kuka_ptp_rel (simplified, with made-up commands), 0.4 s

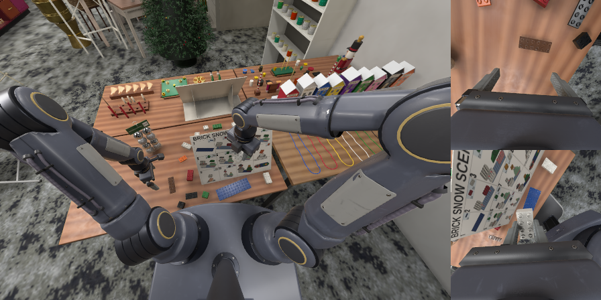R joints -38 20 -5 115 -18 57 87, 342 -61 316, 0 0 -100, -68 -73 0, 30. L joints 21 32 -14 123 -33 18 -67, 325 360 112, 0 0 -100, -92 -39 0, 110. Torso joints 575. Base. Head 0 58. Camera 41 0 834, 53 0 -85, 0 -100 0

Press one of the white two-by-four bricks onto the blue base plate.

R: PTP_REL {A1 0.09, A2 0.09, A3 -0.02, A4 -0.09, A5 0.03, A6 0.00, A7 -0.12}
R: GRIP(0.8)
L: PTP_REL {A1 -0.06, A2 0.08, A3 0.01, A4 -0.10, A5 0.03, A6 0.08, A7 0.05}
SET_base({forward -20.4, left 37.3, turn_left -12.26})
